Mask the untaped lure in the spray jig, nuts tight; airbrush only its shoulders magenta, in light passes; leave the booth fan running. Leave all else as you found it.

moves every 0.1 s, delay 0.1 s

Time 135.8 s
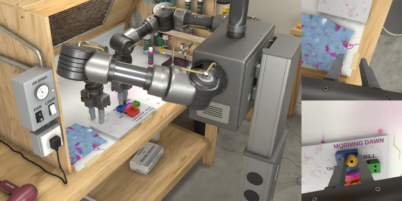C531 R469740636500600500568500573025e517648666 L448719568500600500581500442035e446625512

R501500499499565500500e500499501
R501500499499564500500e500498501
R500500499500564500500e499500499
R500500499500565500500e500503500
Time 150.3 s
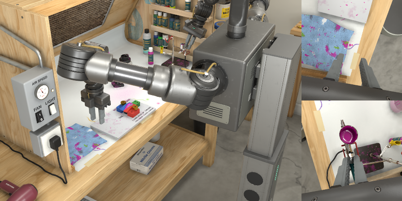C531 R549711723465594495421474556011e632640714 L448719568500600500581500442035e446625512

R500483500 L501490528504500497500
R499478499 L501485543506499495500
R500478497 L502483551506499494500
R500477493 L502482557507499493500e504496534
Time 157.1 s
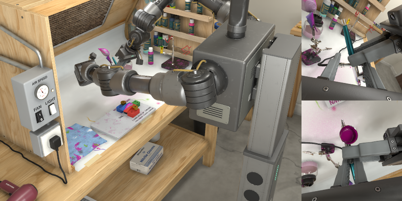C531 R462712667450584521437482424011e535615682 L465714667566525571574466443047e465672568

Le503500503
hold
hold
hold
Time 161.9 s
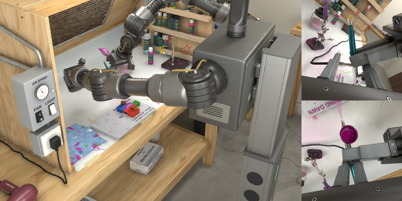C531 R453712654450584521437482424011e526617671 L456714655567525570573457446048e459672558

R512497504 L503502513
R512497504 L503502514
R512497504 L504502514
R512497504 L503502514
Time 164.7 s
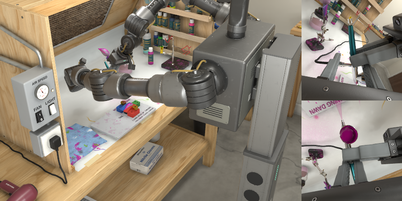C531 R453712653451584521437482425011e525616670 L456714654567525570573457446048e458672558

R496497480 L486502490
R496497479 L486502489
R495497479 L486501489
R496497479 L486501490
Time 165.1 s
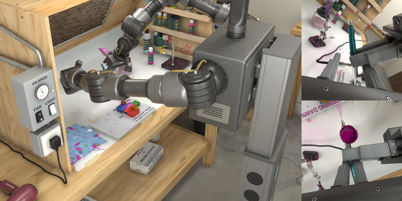C531 R449712649450584521437482425011e523617666 L452714650567525570573457446048e457672556

R497497481 L487501491
R499497484 L489502494
R504497491 L494502502
R509497499 L500502510
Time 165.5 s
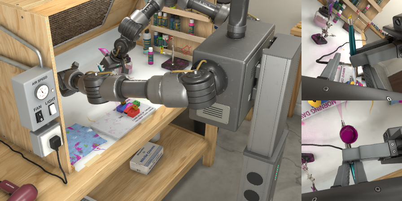C531 R447712645450584521437482425011e521618662 L449714646567525570573457446048e455671553

R513497505 L504502515
R515497506 L505502516
R514497506 L505501516
R513497505 L504502515
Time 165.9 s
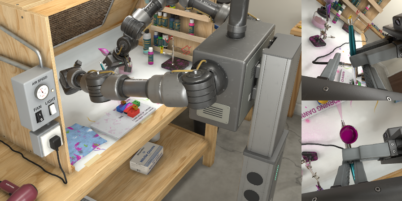C531 R450712649450584521437481424011e523617666 L453714650567525570573457446048e457671555

R513497505 L504501515
R513497505 L504502515
R514497505 L505502515
R514497505 L505502515
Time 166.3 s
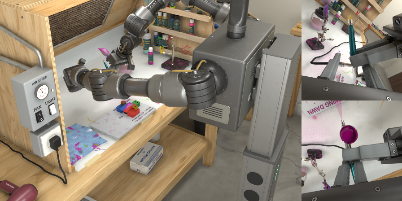C531 R453712654450584521437482424011e526617671 L456714655567525570573457446048e459672559

R513497505 L504502515
R513497506 L504502516
R513497506 L504502516
R513497506 L505502516
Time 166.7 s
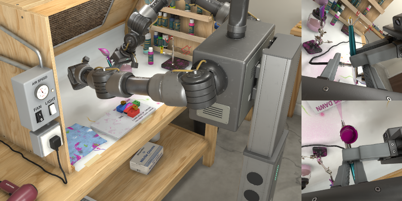C531 R457712659450584521437482424011e529616675 L460714660567525570573457446048e461672563

R514497505 L505502515
R513497505e510493509 L504502515
R512497504 L503502514
R511497503 L502502512
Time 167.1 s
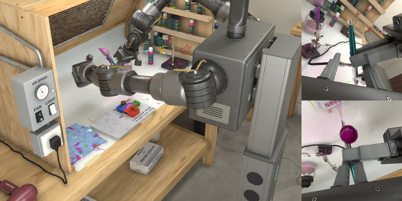C531 R460712664450584521437482424011e533615680 L463714665567525570573457446048e465672567

L500502508
L497502505
R504497493
hold
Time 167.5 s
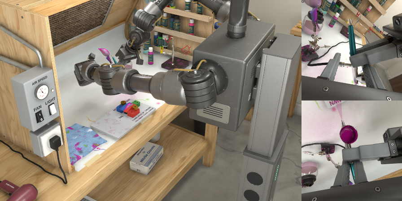C531 R462712666450584521437482424011e535615682 L465714667567525570573457446048e466672570

hold
hold
hold
R501497488 L492502498
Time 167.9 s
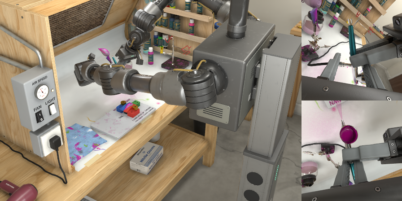C531 R462712666450584521437482424011e534615682 L465714667567525570573457446048e467672570

R497497483 L488502492
R494497479 L486502489
R494496479 L485502488
R495496480 L486502489
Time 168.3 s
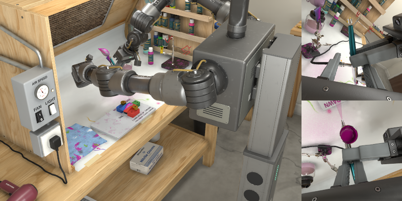C531 R459712662451584521437482424011e532615679 L462714663567525570573457446048e464672567

R496497480 L487502490
R496497480 L487502490
R495497479 L486502489
R495497479 L485502489
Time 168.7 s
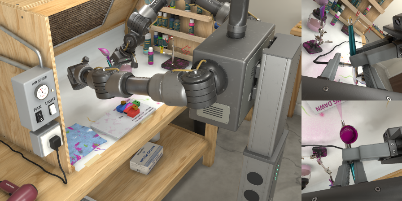C531 R456712658451584521437482424011e529616674 L459714658567525570573457446048e461672562

R495497479 L486502489
R496497480 L486502489
R495496480 L486502489
R495497480 L486502489
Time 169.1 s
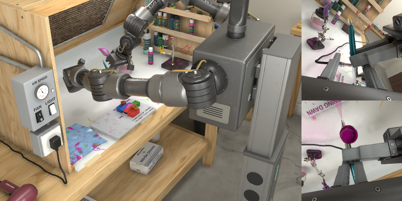C531 R452712652451584521437482425011e525616670 L455714653567525570573457446048e458672558

R495497479 L486502489
R495497479 L486502489
R496496480 L486502489
R498496482 L488502492
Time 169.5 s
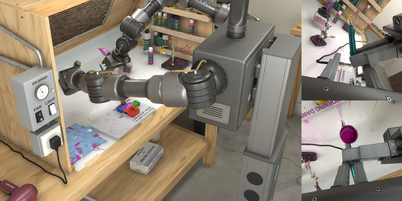C531 R448712647451584521437482424011e522618665 L451714648567525570573457446048e456671555

R500497486 L490502495
R505497493 L496502503
R510497501 L501502510
R514496505 L504502515
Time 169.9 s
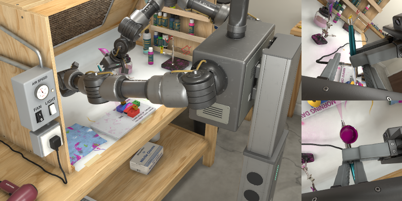C531 R447712646450584521437482425011e521618662 L450714646567525570573457446048e455671553

R515497507 L505502516
R514497506 L505502516
R514497506 L504502515
R513496505 L504502515
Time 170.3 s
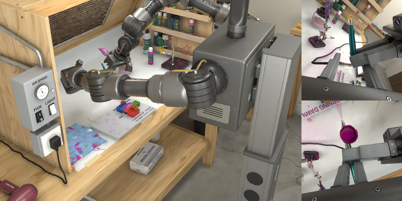C531 R451712651450584521437482424011e524617667 L454714652567525570573457446048e457671556

R513497506 L504502515
R514497506 L505502516
R514497506 L505502516
R514497506 L505502516
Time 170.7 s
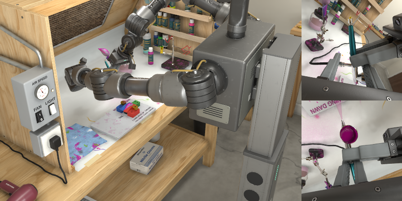C531 R454712656450584521437482424011e527616672 L457714657567525570573457446048e460672560

R513497506 L504502516
R513497506 L504502516
R514497506 L505502516
R514497506e510493509 L505502515
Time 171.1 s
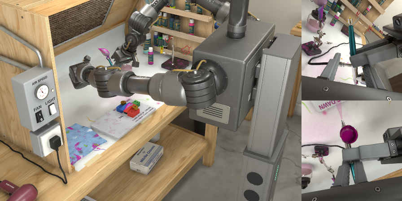C531 R458712661450584521437482424011e530616677 L461714662567525570573457446048e463672565

R513497505 L504502515
R512497503 L503502513
R510497501 L501502510
R507497498 L499501507502498504500
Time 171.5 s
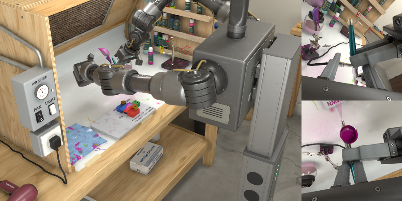C531 R461712665450584521437482424011e534615681 L464714666567525570573457446048e466672569

R504498496 L497500504505500508500
R502499495 L497499501508501511500
R501500496 L497498500510502511500
L499498500507501508500
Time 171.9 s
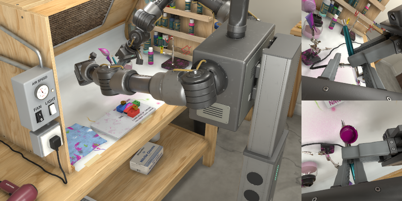C531 R462712666450584520437481424011e535615682 L465714667566526571575469441046e465672568

R501500499 L499499500503500504506
R501500499 L499499499
R501500499 L499498499
L498497496500499500500
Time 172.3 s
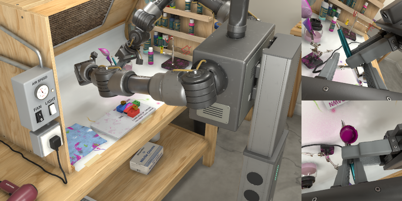C531 R462713666451585519438481424011e535615682 L465714667565526571576476439052e463672566

L495496493
L489496487
R500500500 L484493481
L478491475
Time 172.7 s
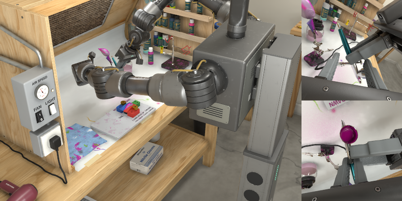C531 R462712666451585519438481424011e535615682 L462712663565526572576476440052e461672562

L477490473
L485493482
L494497493
hold
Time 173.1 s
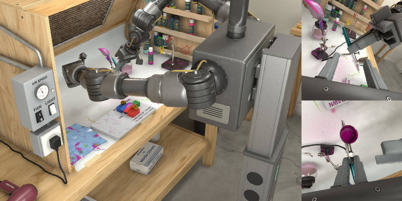C531 R461713666451585519438481424011e535615682 L454709655565526572576476440052e456669555

hold
hold
hold
R511499499496510497500 L505501493
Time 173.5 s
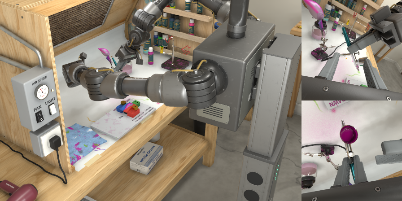C531 R462713666451585519438481424011e535615682 L454709655565526572576476440052e456669555

R522499498491521495500 L511502487
R531498497488530493500 L516503479
R533497496488533492500 L519502475
R534497497490535491500 L522504472
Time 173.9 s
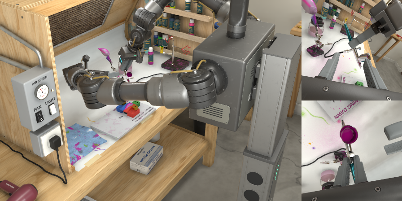C531 R470712665463591521417478449011e535614682 L459710649565526572576476440052e453672547

R535498497491536492500 L524504472
R535499496493536492500e497495494 L525505473e495513460
R534499495495536492500e497496494 L526504473
R533499493497537492500e494498491 L527505475
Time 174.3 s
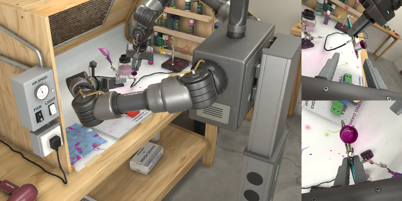C531 R484712663484596523401484497011e535612681 L468712638565526572576476440052e449678530

R532499491498537492500e494500492 L528504477501500500500
R530500488499538493500 L529504480507500503500
R529501486499538494500 L530503482513499507500
R527502482499538495500e496499494 L531503484517499510500
